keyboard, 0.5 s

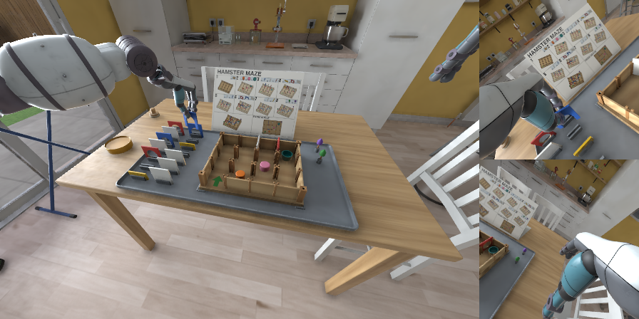R 449 109 345, 0 100 0, 21 0 98, 119, tips 21 -14 152, 30 130 154, 6 130 155. L -206 314 632, 2 100 3, -46 4 -88, 0, tips 22 -48 152, 30 -68 154, 6 -69 154. Base. Head 12 42. Camera 476, 0 67 74, 100 0 0

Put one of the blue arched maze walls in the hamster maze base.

L> d51 r16 s20 e20
